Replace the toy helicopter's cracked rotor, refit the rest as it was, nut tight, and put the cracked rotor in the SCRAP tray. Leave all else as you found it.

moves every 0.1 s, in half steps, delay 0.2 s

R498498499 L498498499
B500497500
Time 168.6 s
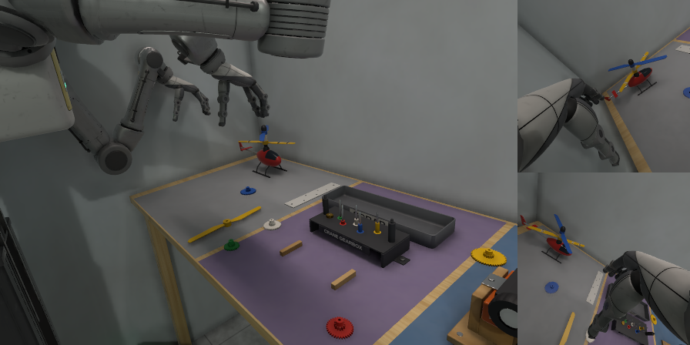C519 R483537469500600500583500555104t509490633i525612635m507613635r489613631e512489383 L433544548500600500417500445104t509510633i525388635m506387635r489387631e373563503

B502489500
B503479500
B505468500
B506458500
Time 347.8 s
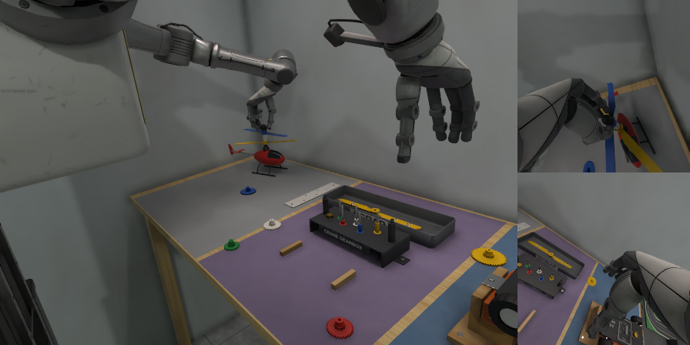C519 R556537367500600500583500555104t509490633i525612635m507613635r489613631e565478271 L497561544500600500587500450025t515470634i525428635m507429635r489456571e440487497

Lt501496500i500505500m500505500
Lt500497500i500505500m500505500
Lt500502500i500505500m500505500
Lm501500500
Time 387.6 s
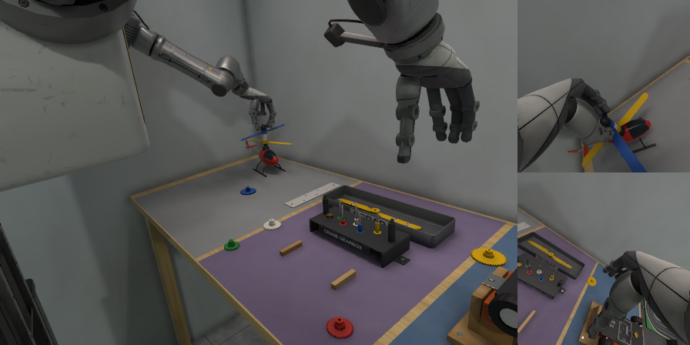C519 R556537367500600500583500555104t509490633i525612635m507613635r489613631e566477271 L497561545500600500417500445031t515473634i526426635m507425635r489457571e402470502

L500500500500440500500e512526502
L500498497500428500500
L503496497501430498500t500498500m500501501
L500498497502456501500t501494500i500504501m500504501
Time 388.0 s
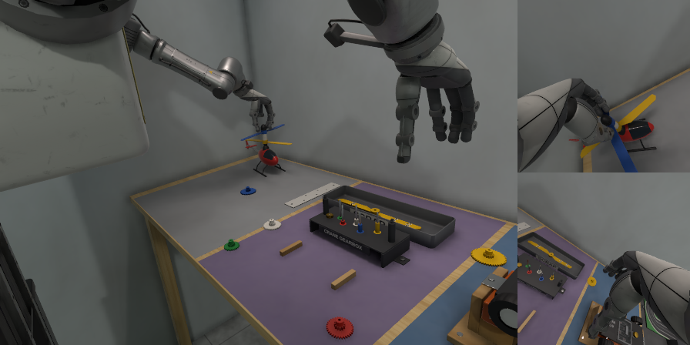C519 R556537367500600500583500555104t509490633i525612635m507613635r489613631e566477271 L497562546500600499431499427031t515473634i526426635m507425635r489456571e402473502

L500498497502484501500i500504500m500505500
Lt501495500i500505500m500506500
Lt501496500i500506500m500506500
Lt501496500m500505500
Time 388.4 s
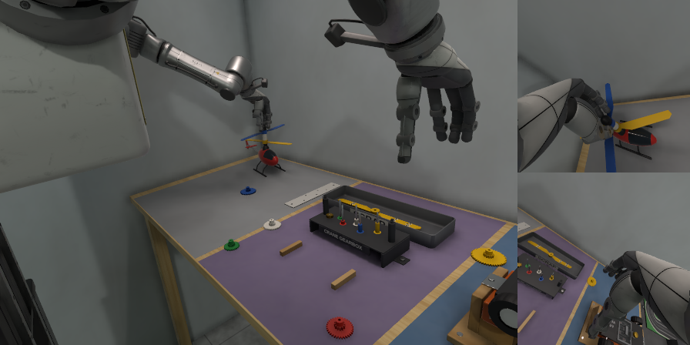C519 R556537367500600500583500555104t509490633i525612635m507613635r489613631e566477271 L497562546500600500459500409023t515468634i526429636m507429636r489456571e405476502

Lt501496500i500505500m500506500
Lt500501500i500506500m500506500
Li500506500m500501500
Lt501491498i499503499m500504498
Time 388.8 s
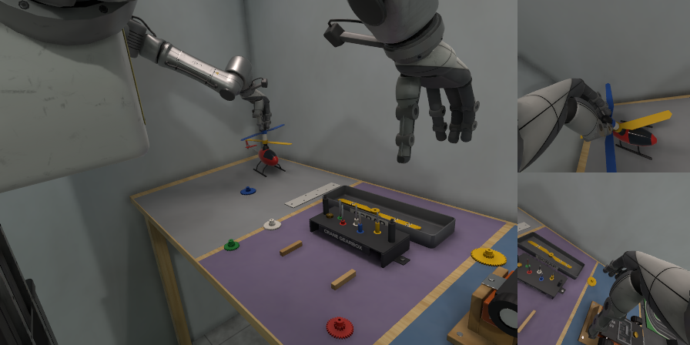C519 R556537367500600500583500555104t509490633i525612635m507613635r489613631e566477271 L497562546500600500459500409014t516465635i526435636m507435636r489456571e405476502

Lt503477493i498506497m499508496r500500497
Lt503474491i498508496m499510495
Lt502477491r500500497
L497504497t502477492i498511496m500512494r500500497
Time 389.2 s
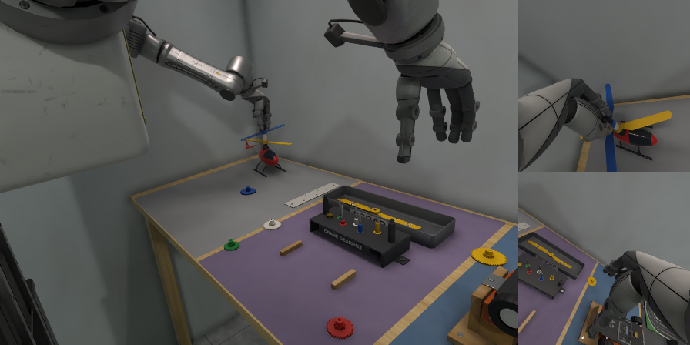C519 R556537367500600500583500555104t509490633i525612635m507613635r489613631e566477271 L497562546500600500459500409011t516464635i526437636m507437636r489456570e405476502

L498512496500502500500t502478492m500513494r500500497
L498512496500520500500t502477492i497512496r500500497
L498510499497540500500t503474489i497513495m499515493r500499497
L498510499497550500500t503471488i497514494m499516492r500499497
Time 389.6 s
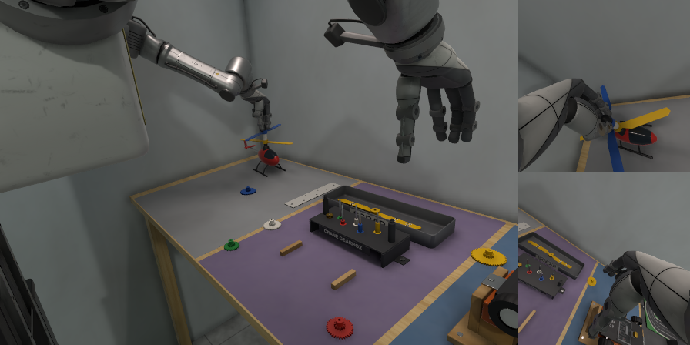C519 R556537367500600500583500555104t509490633i525612635m507613635r489613631e566477271 L497562546500600501459501409010t516463634i526437635m507436636r489456566e405476502

Re502500501 L497510497500550500500t503469487i497515494m499516492r500499497e496486499
L497508497500550500500t503469487
L497508497499548502500t503469487r500499498
L497508497497532500500t503469487
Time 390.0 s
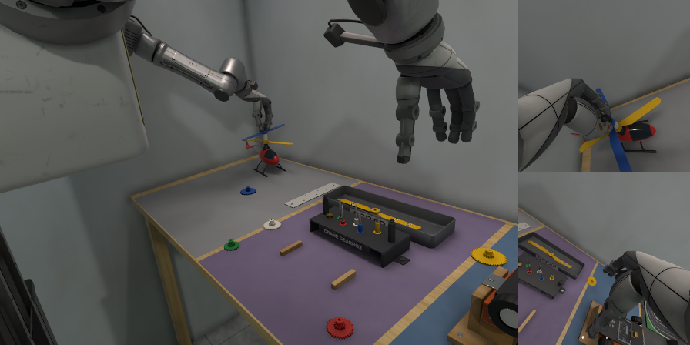C519 R556537367500600500583500555104t509490633i525612635m507613635r489613631e566477271 L497562546500600501432501427010t516463634i526437635m507437635r489455562e402474502

Lt503469486r499498499
Lt503469486
Lt503469487
Lt503471488m499514493
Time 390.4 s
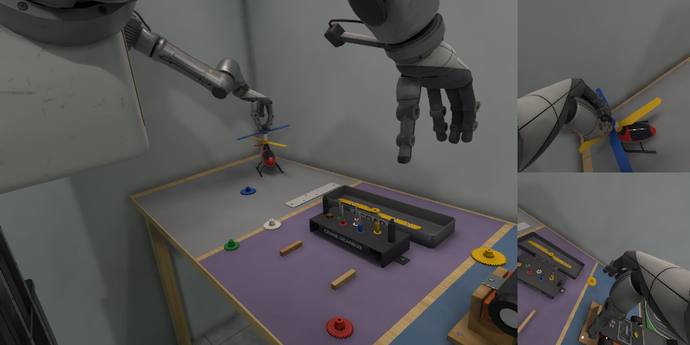C519 R556537367500600500583500555104t509490633i525612635m507613635r489613631e566477271 L497563546501600500417500444010t516463634i526437635m507437635r489454560e403470502

L498502496t502474490i498513495m499513494
L498496496499498502500t502476491i498512496m499512495
L498496496499482502500t501478492i498511496m499511495
L498496496500464500500t501479493i497510497m499511496
L497496497500454500500t501484495i498507498m500508497
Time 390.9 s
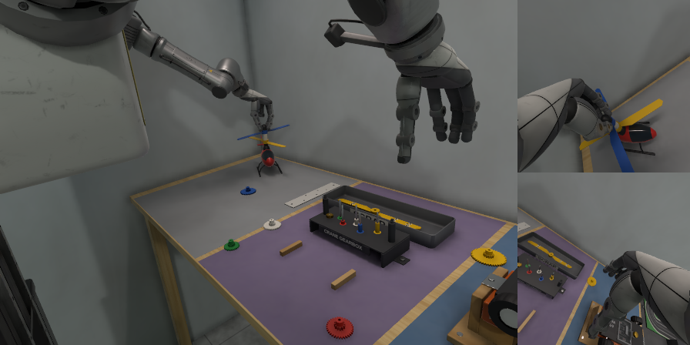C519 R556537367500600500583500555104t509490633i525612635m507613635r489613631e566477271 L497562546500600500418500443010t516463634i526437635m507437635r488453560e403470502

L498496496500452500500t501482494i498509497m500508496
L501498496502454501500t501482494
L500498497502458501500t501482494
L498498499500472500500t501482494
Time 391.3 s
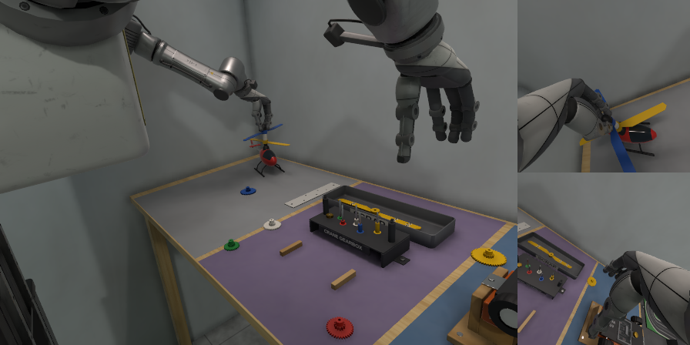C519 R556537367500600500583500555104t509490633i525612635m507613635r489613631e566477271 L497562546501600499439500421010t516463634i526437636m507437636r488453560e402474502

Lt501482494
Lt501485495i497507497m499507497
Lt500487496i498506498m500506498
L500496497t500487496m500506498
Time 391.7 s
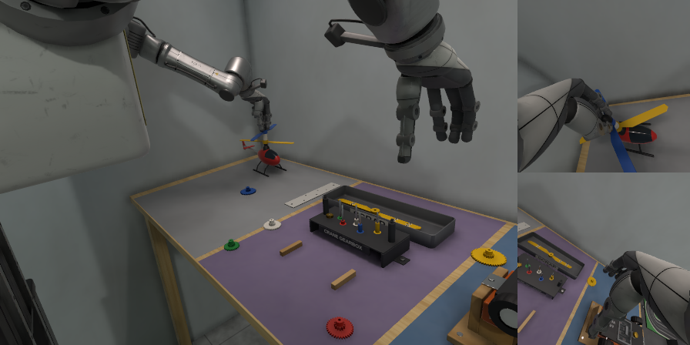C519 R556537367500600500583500555104t509490633i525612635m507613635r489613631e566477271 L497562546501600500457500410010t516463634i527437636m507437635r488453560e405476502

Lt500488496
Lt500494498i499503499m500503499
Lt500499500i499500500m499500500
L500494497t500501500i500499500
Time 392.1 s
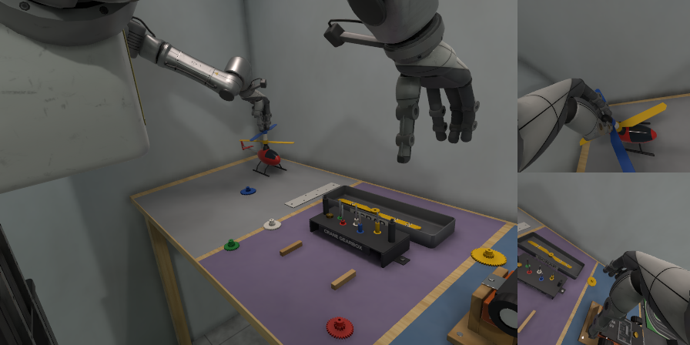C519 R556537367500600500583500555104t509490633i525612635m507613635r489613631e566477271 L497562546500600500457500410010t516463634i526437636m507437636r488453560e405476502

Lm500499500
L497494497i500499500m500499500
L497494497t500501500i500498500m500498500
L500494497t499505499i499495499m500494499r500501501
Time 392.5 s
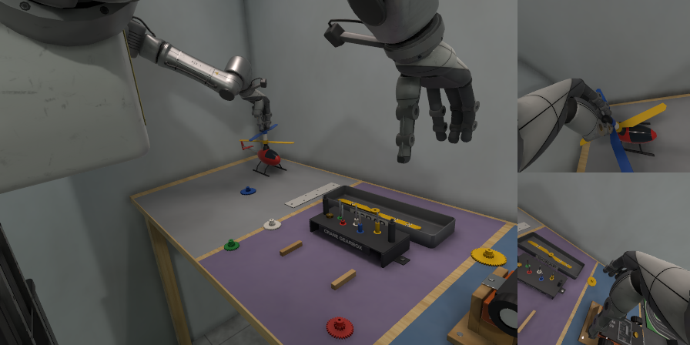C519 R556537367500600500583500555104t509490633i525612635m507613635r489613631e566477271 L497562546500600500457500410013t516465635i526435636m506436636r488453560e405476502

L500492497i499494499r500502505
L498482499t500501500i500498500m500498500r500501505
L498464499t500502500i500497500m500497500r501501506e503478503
L493448489t499505500i500495500m500495500r501501505
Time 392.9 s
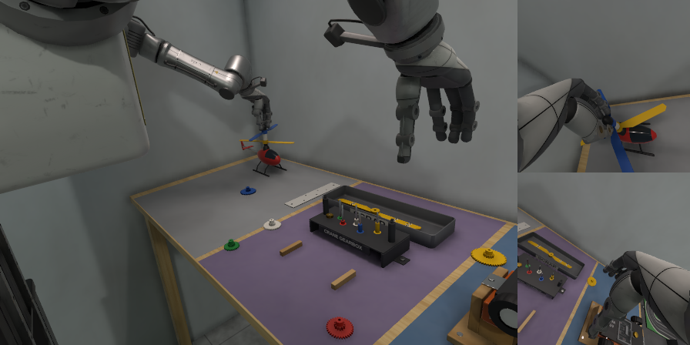C519 R556537367500600500583500555104t509490633i525612635m507613635r489613631e566477271 L497561546501600500457500410022t515469634i526431635m506431635r488454562e405475502

L485434477t499508500i500492500m501491500r500501505
L472442456r500501503
L458458434r500501502
L450472419m500499500
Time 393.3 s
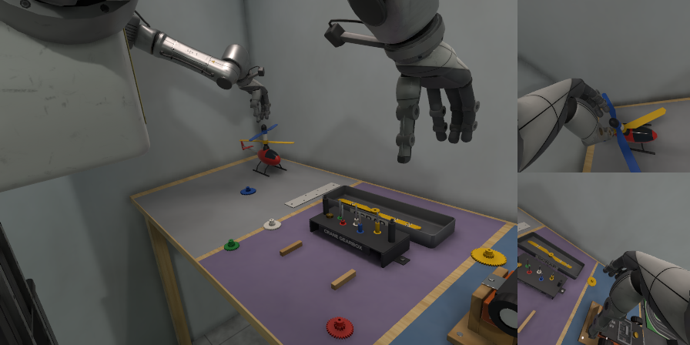C519 R556537367500600500583500555104t509490633i525612635m507613635r489613631e566477271 L496553545501600500457500410030t515472634i526426635m506427635r489456568e401469502

L448476415499500502500
L448478418
L452480423e462472486
L462482437
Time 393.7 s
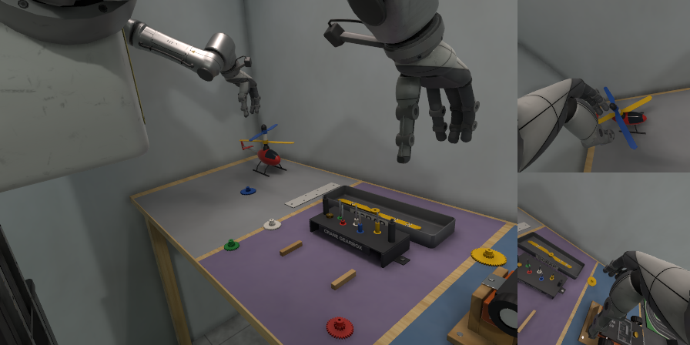C519 R556537367500600500583500555104t509490633i525612635m507613635r489613631e566477271 L486544529501600501457501410039t514477634i526422635m507421635r489457571e389463500

L473486451
L485494472
L493498489
L497498497
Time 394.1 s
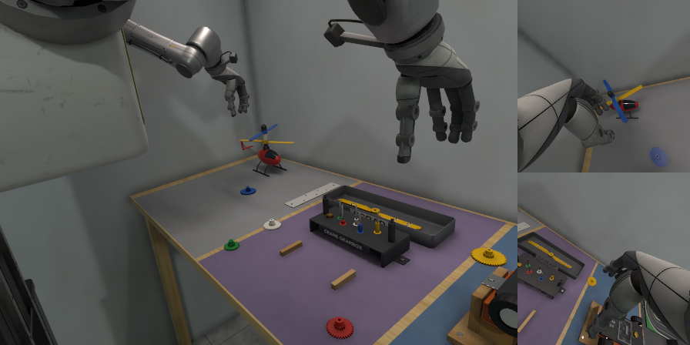C519 R556537367500600500583500555104t509490633i525612635m507613635r489613631e566477271 L478540516501600501457501410039t514477634i526422635m507421635r489457571e382458497

hold
hold
hold
hold
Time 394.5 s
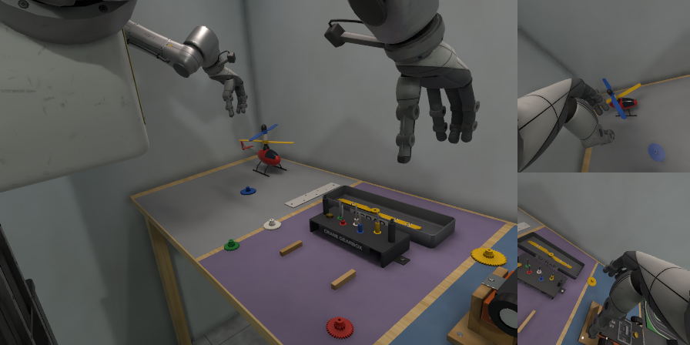C519 R556537367500600500583500555104t509490633i525612635m507613635r489613631e566477271 L477540514500600500457500410039t514477634i526422635m507421635r489457571e381457496

hold
hold
hold
hold
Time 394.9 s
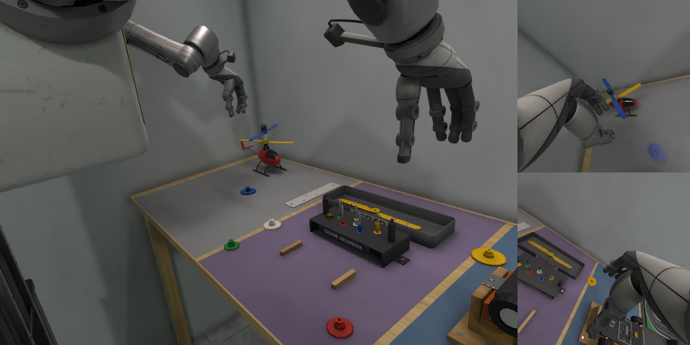C519 R556537367500600500583500555104t509490633i525612635m507613635r489613631e566477271 L477540514500600500457500410039t514477634i526422635m507421635r489457571e381457496

hold
hold
hold
hold
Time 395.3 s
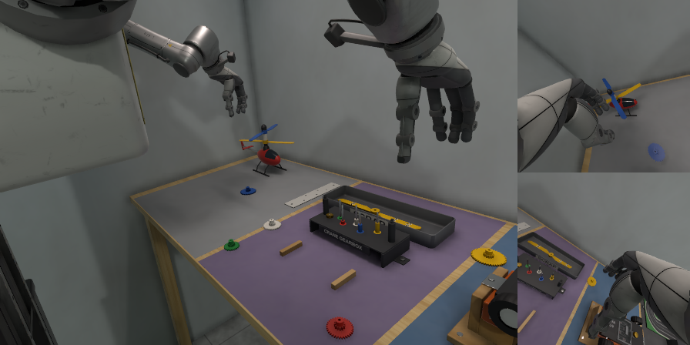C519 R556537367500600500583500555104t509490633i525612635m507613635r489613631e566477271 L477540514500600500457500410039t514477634i526422635m507421635r489457571e381457496

done
